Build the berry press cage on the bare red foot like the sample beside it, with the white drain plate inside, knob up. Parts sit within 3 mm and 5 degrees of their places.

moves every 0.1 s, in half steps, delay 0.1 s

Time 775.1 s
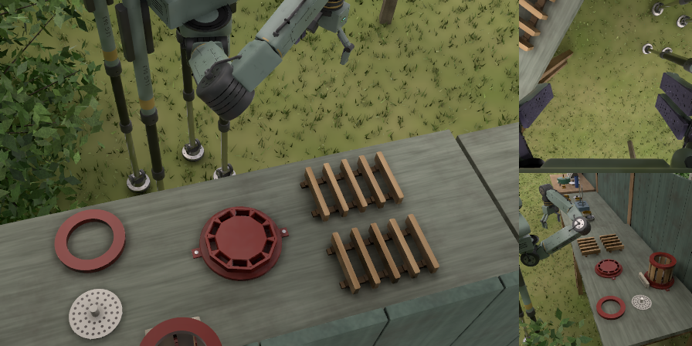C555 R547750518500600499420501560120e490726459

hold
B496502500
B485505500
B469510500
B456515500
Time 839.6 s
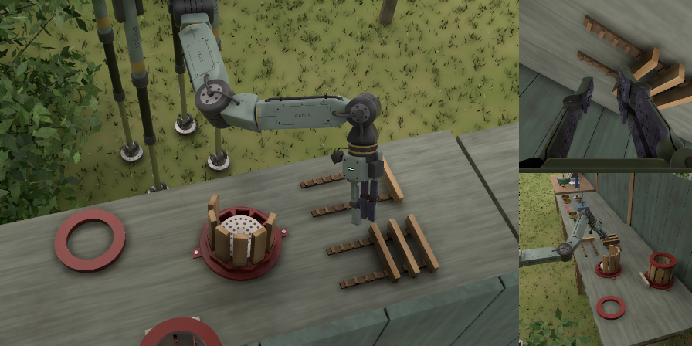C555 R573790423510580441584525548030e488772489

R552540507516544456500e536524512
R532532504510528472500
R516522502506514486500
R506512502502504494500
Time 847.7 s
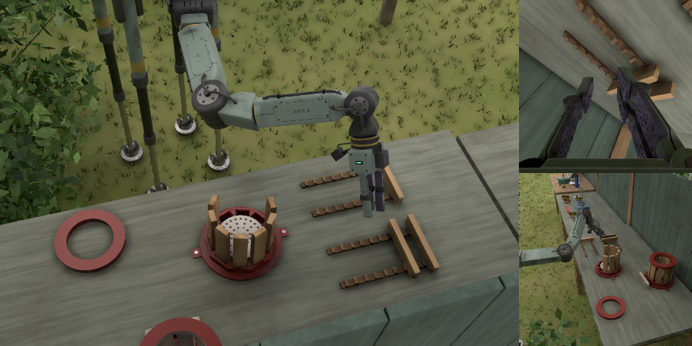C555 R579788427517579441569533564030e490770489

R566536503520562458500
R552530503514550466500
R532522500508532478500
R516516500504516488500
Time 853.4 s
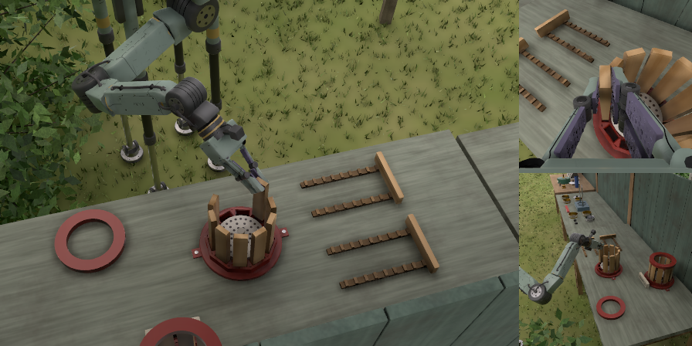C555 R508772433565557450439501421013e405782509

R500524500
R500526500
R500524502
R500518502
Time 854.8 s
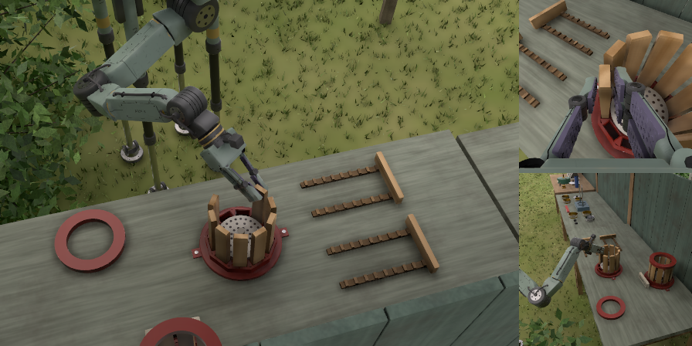C555 R508779433565558450439500421029e405786510

R502456500500502498500
R502440504502504498500e500458490
R504436512508508496500e502450488
R514446532520520488500e500458492
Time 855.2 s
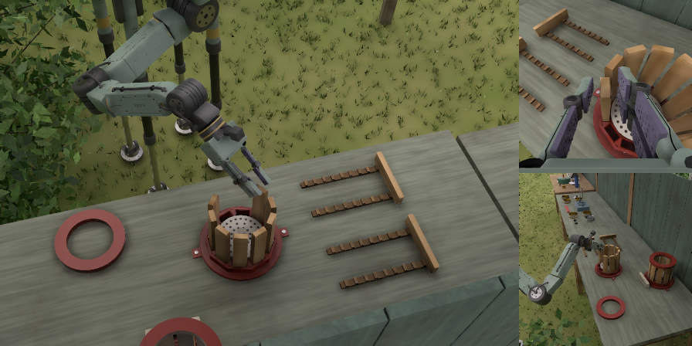C555 R509769433564557449437502422030e405779508

R527464552530534478500
R539482570542548470500
R545496578550558463500
R553506581554566457500
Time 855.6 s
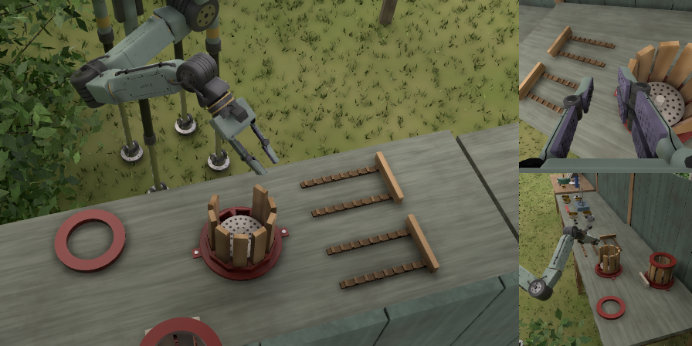C555 R513763443561559447424525440030e406775507

R557516579554568455500
R561524573552568455500
R563530567550568453500e564494459
R565532561548568453500
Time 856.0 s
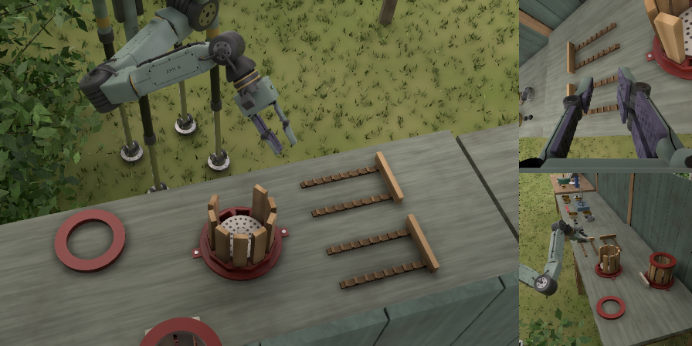C555 R526766461552562442424565502030e418773498

R567534555545570452500
R573538551543572450500
R574540545539570452500
R578542543539570450500e610500469
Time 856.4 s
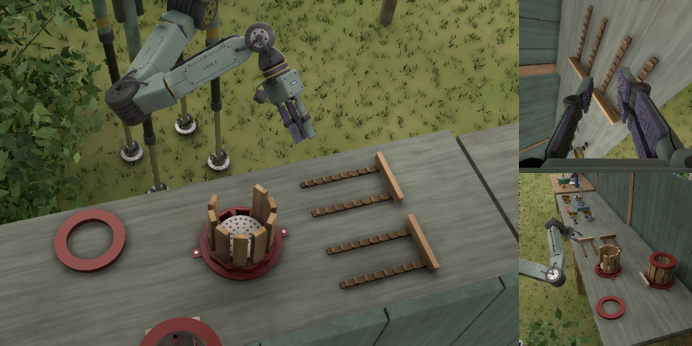C555 R539772471545564438458577549030e433774491

R582540537537572448500e598456477
R584540531535572448500e592436483
R588540525533574446500e602438491
R590544521531574446500e608462497
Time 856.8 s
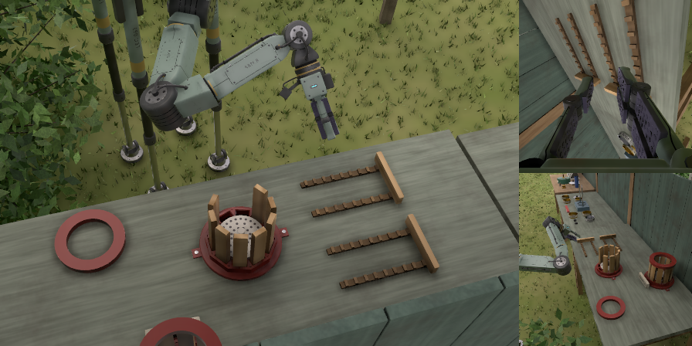C555 R556781479536566434517564574030e454769486

R592540515527572444500e610474505
R594540509525570446500e610482513
R596538505523570446500e610498519
R586536501519562450500e596524521
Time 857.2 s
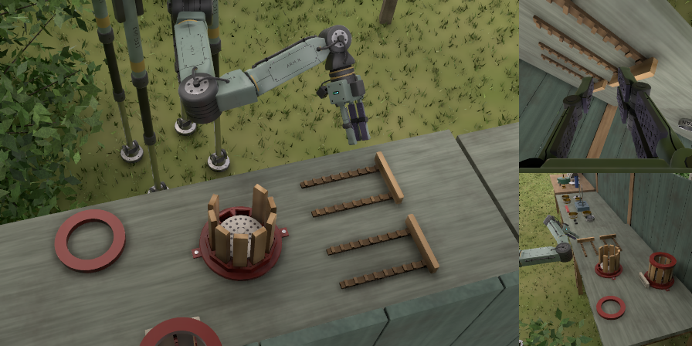C555 R575789482527567431574532560030e478762487

R568532499514550460500
R544528498510532474500
R522520498504514486500
R508512498502506492500
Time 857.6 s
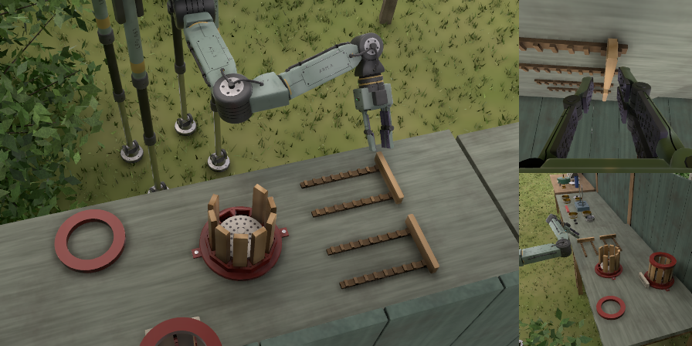C555 R590796482520568430595503530030e495767491

hold
hold
R500500498
R500502498
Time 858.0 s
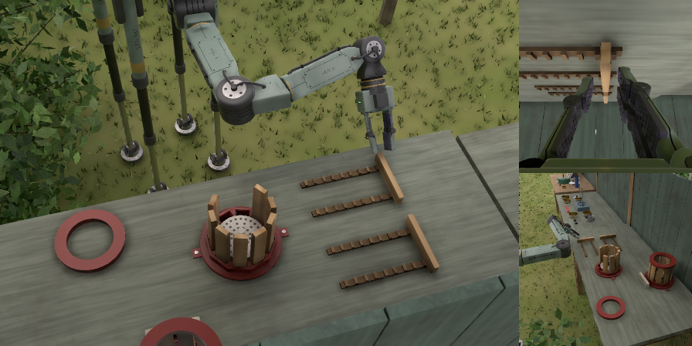C555 R591798482520568430596500527030e496769491

R500512500
R500524500
R500534500
R500540500
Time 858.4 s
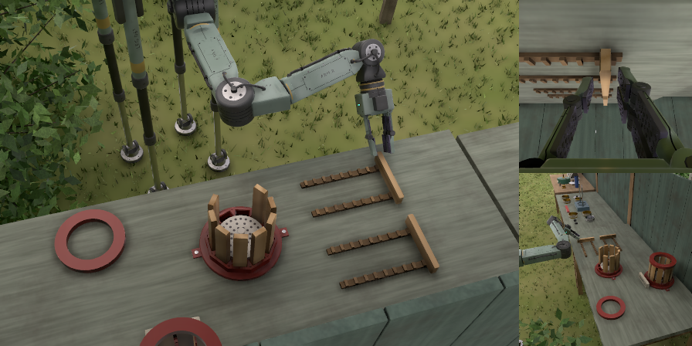C555 R591801482520568430596500527030e495771491

R500536500e498510500
R500526500500498502470e498504500
hold
R498502500
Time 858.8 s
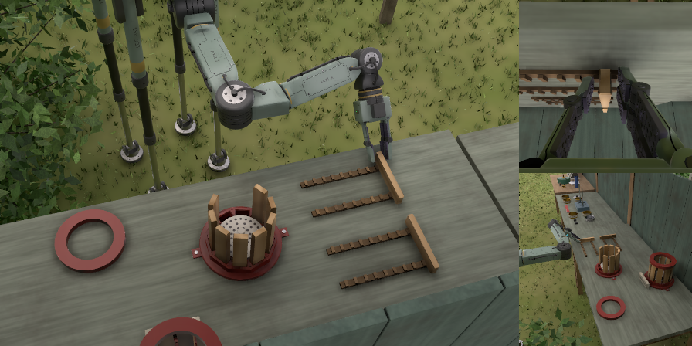C555 R591807482520568430596501528024e495773491

hold
hold
hold
hold
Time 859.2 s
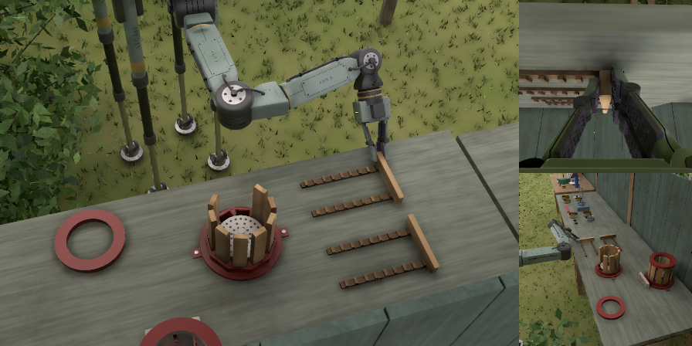C555 R591807482520568430596501528013e495773491

hold
R500484500500502498500
R498466498
R486448492504504492500
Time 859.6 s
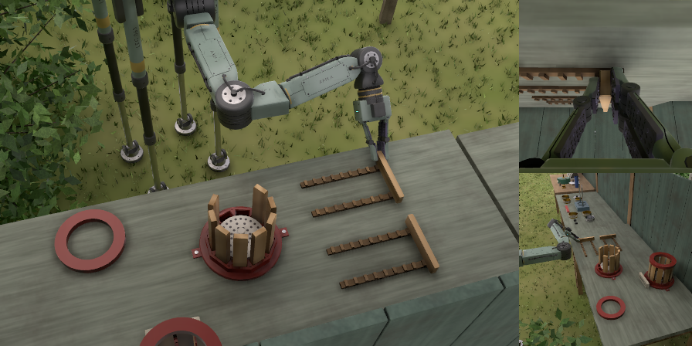C555 R590804482520568430596500527013e495772491

R470434484510508482500e462484486
R444422471520518468500e430494479
R422412459528526456500e404506477
R405406449535532450500e386496479
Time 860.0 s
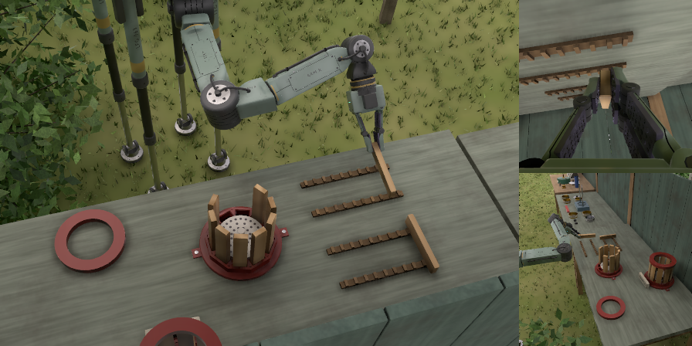C555 R582791478526571435597481518013e487771489

R399404445539534448500e386500487
R393398443543536448500e380492493
R393398445545538450500e398488501
R393400445550540453500e406480505
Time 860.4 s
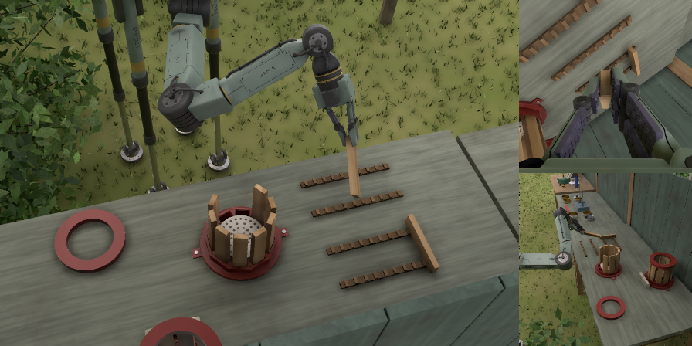C555 R561771466539576448583446484013e463770486

R395400445552540455500e416476509
R391406443554540457500
R393406443554540461500
R393420445558540465500
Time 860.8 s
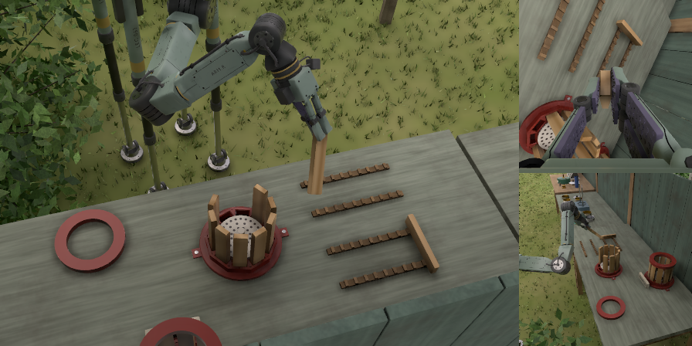C555 R536747454553578467549440437013e444767488

R397432445558538469500
R393444445562540471500e422438527
R399462447560538475500e412426533
R399478449558536479500e436450529
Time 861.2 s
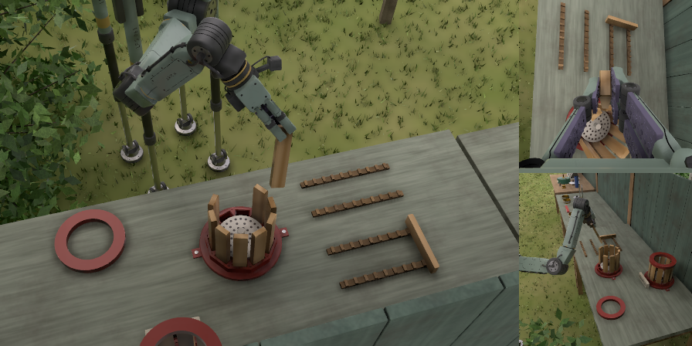C555 R514735443563577485517468407013e432757492

R413500453552530483500e462474518
R436528465540524490500e464494516
R456550478526516494500e468516510
R478576488514508498500
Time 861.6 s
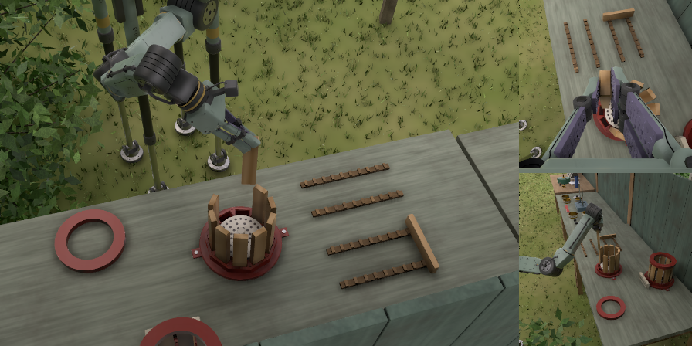C555 R500738435568573496499496400013e426754495

R494594494
R500602500
R500600500
R498586500e482558512
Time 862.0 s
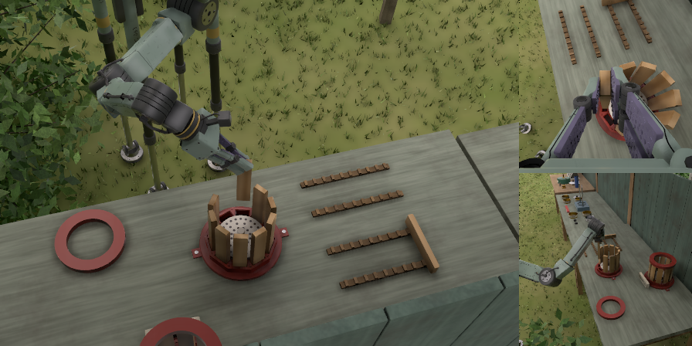C555 R499760434568573497497500400013e420771497

R500566500
R500536502
hold
R500500500
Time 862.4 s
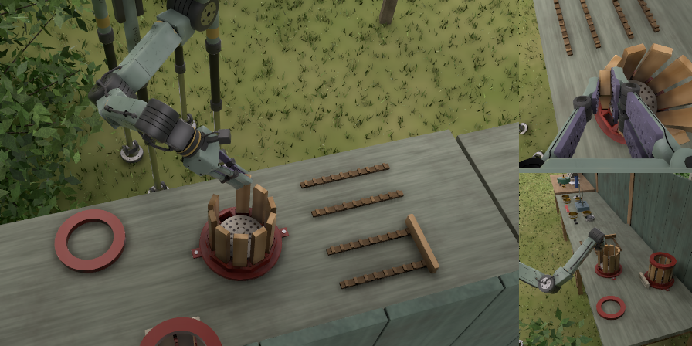C555 R499769434568573498497500400013e418777498

hold
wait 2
R500504500
R498510500502500500500
R498518500
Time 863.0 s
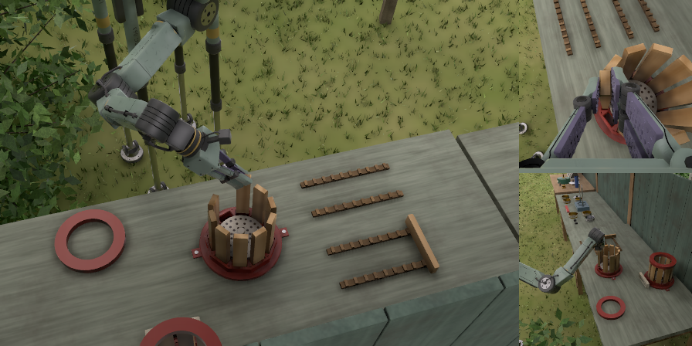C555 R499769434568573498497500400013e418777499

R500524500
R500526500
R500524500
R498518500
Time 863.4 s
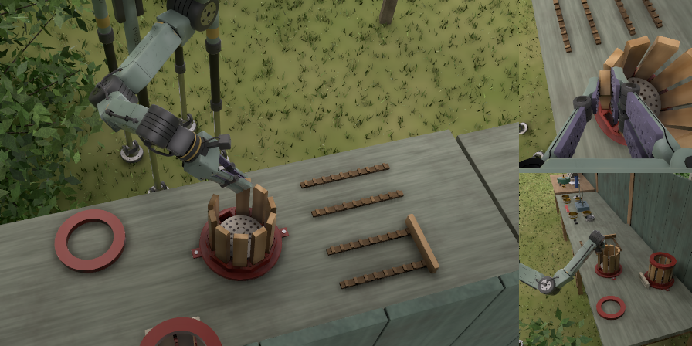C555 R498774434568573498497500400013e418781499

R500514500
hold
R500502500
hold
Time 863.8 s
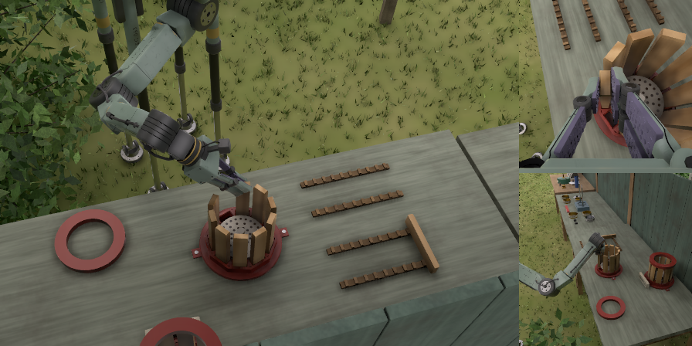C555 R498776434568573498497500400013e418782500

hold
R500502500500500500517
R500500500
R500498500
R500492500
R500472500
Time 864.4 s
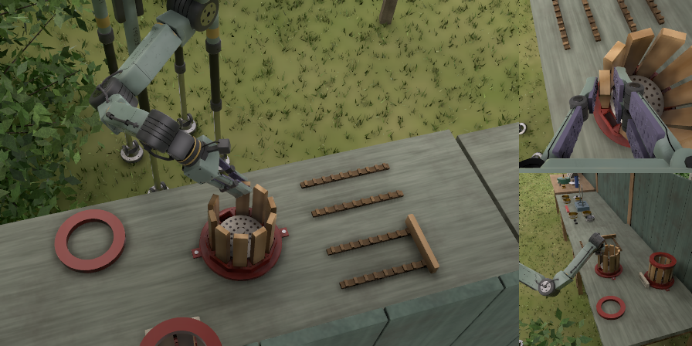C555 R498776434568573498497500400023e417782500

R504452500498498500500
R520444500488494502500e510456488
R542450500478490504500
R574468501460480510500
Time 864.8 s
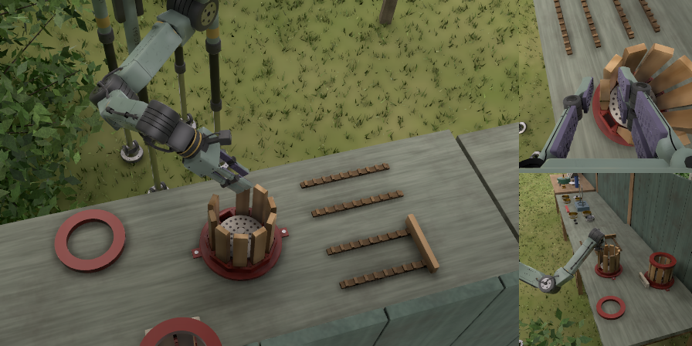C555 R501767434568574496500495400030e420774497

R598488501446472515500
R616506499438466521500e546486478
R624518499434462525500e550484477
R628530501434460529500
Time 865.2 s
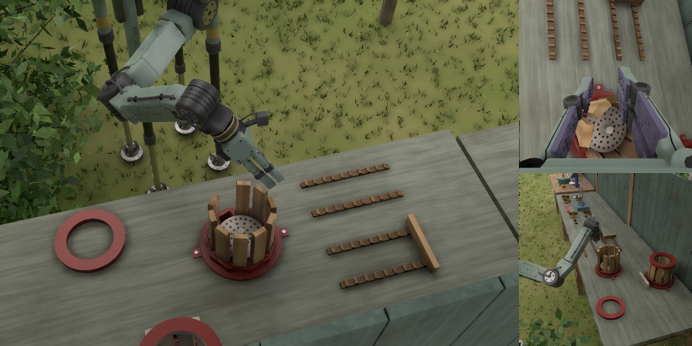C555 R519765434562577483519464408030e427771494

R628538501436460531500e562480475
R628544501436460537500e574474477
R626548501438460539500e582468479
R626550501442460543500
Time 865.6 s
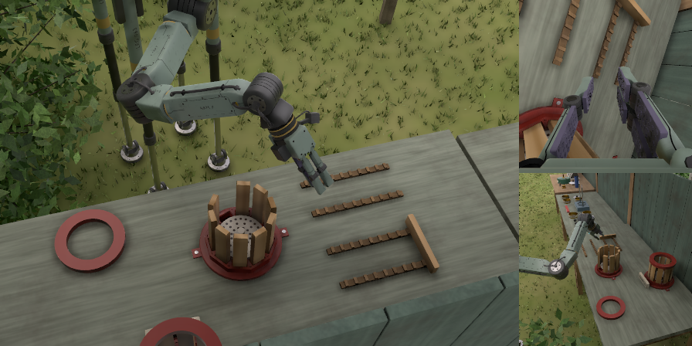C555 R545772434551578464554438443030e440766489

R624552499444462545500
R626554499447462549500e622466493
R624552499451464553500e628462505
R628550501453464557500e644466516
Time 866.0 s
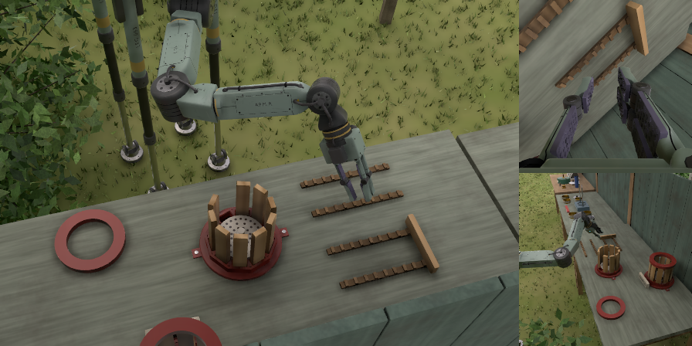C555 R571783434539575446583446486030e462760486

R620548501457466556500e648484526
R606542501463472550500e634494535
R584540501470478542500e612504537
R554534499482486528500e576506529
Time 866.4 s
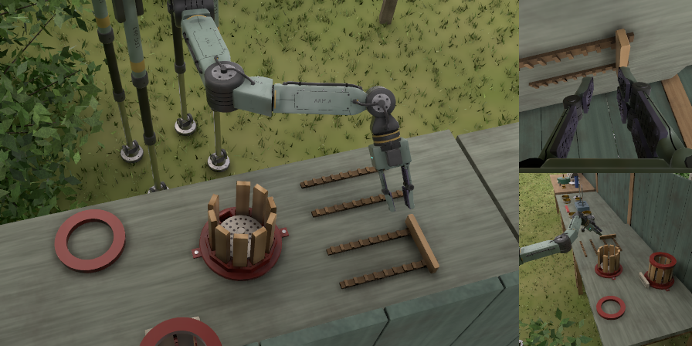C555 R599793434524568431597488522030e497756493

R526526498490492514500
R508514498496498506500
hold
hold
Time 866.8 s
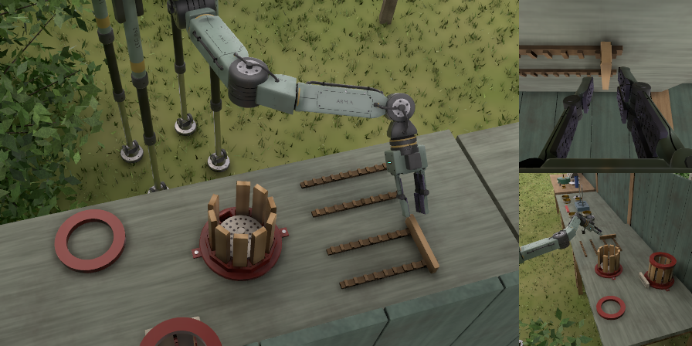C555 R604798434521566427596500528030e503756495

hold
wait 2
R500502498
hold
hold
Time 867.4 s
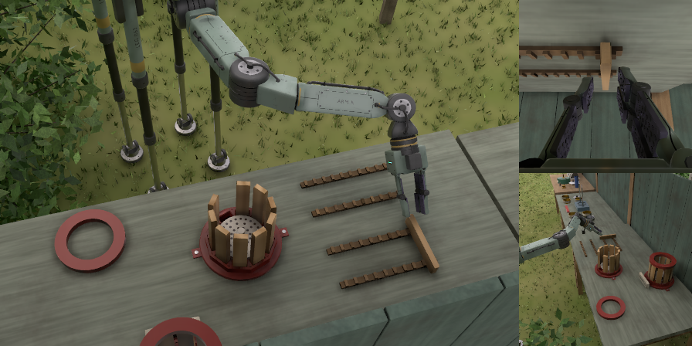C555 R604798434521566427596500528030e503757495

hold
R498512500
R500524500
R500538500
R500540500
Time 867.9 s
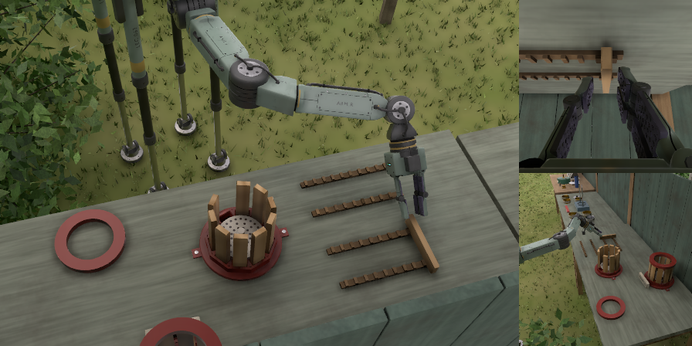C555 R604800434521566428596500527030e503758495

R500534500
R500524500500500500470
hold
hold
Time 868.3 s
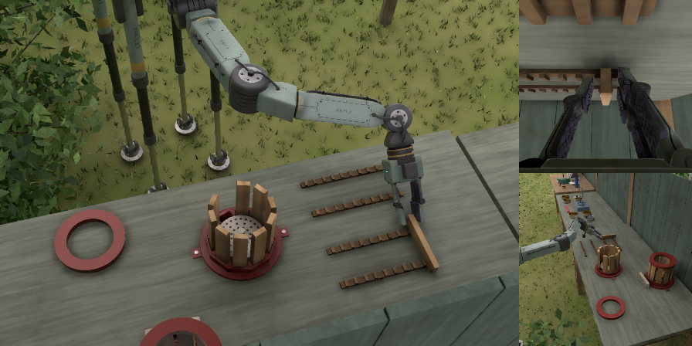C555 R604807434521566427596500527030e503762495

hold
hold
hold
hold
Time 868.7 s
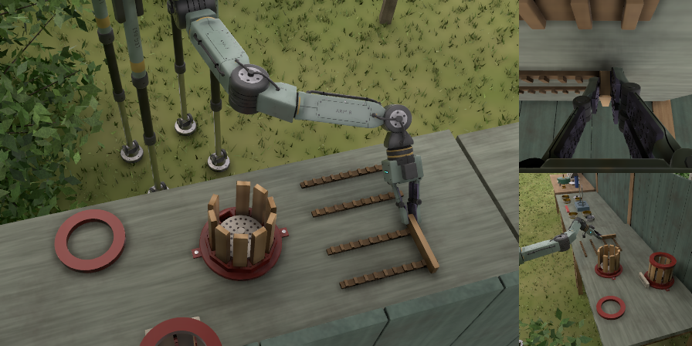C555 R604807434521566428596500528014e503762495

hold
hold
Re496534496
Re496560496
hold
Re498598500
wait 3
R500498500
hold
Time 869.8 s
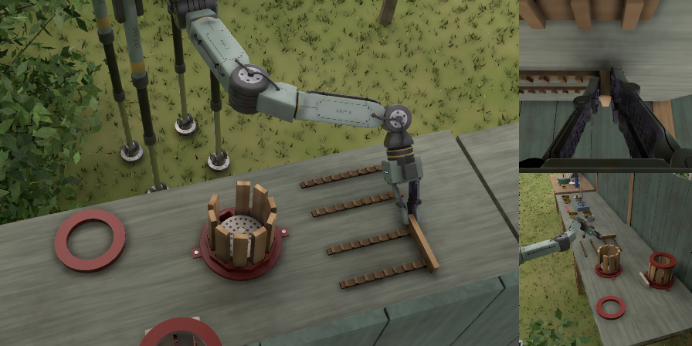C555 R604807434521566428596500528013e503762495

hold
Re500616502
Re500620504
Re500620504
Re500620504
Re500620504
Re500620504
Re500620504
Re500620504
Re500620504
Re500620504
Re500620504
Re500620504
Re500620504
Re508658514
Re557782573
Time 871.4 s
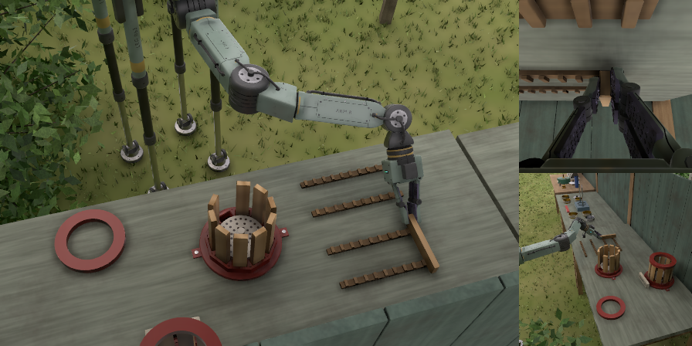C555 R605807434521566427596500528013e503762495

R494506496e620806663
R488494492e677734742
R456508482502508504500e717658800
R426544481506508520500e685614760
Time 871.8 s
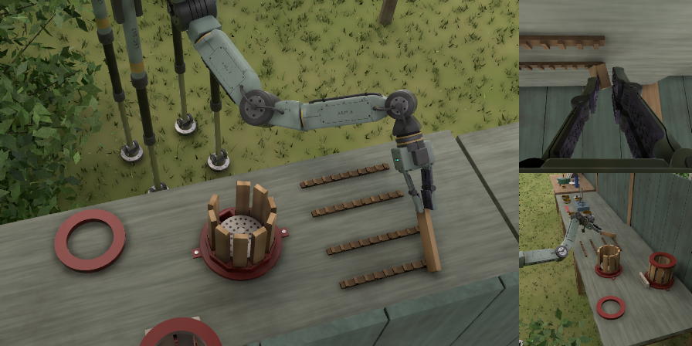C555 R620784442537557427592491539000e520791510

R337600434513518550500
R329644436519516558500
R358658460
hold
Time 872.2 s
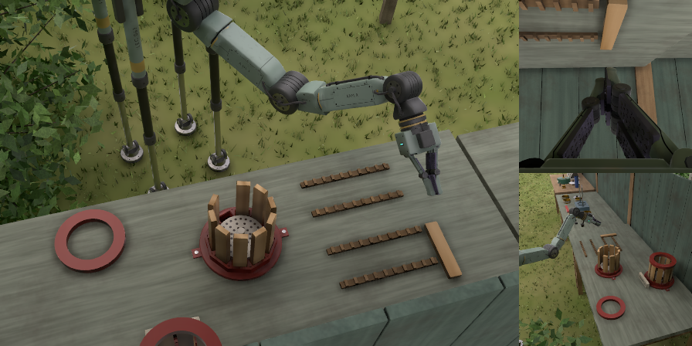C555 R604788434525563426594503534000e535800531

hold
R496498502498504504500
hold
hold
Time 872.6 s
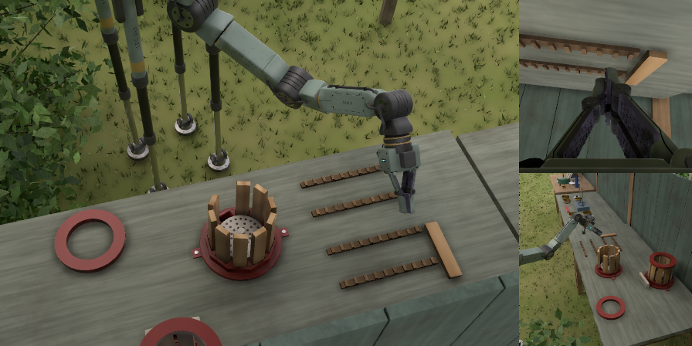C555 R599796434518567428594510532000e536802535

hold
R500500500
R500500500 B501501500
B506507500
B514516500
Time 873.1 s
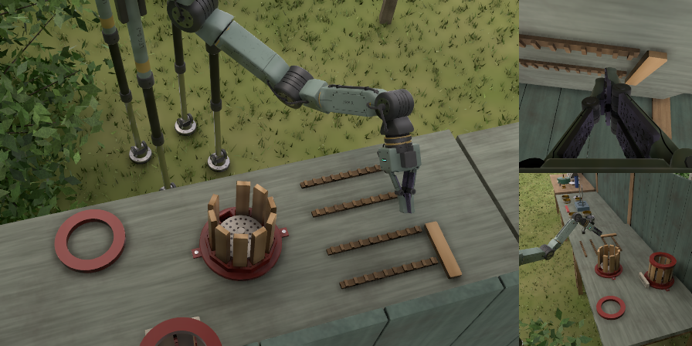C555 R599796434517567428594510532000e538802535

B521525500
B527532500
B530535500
B529534500
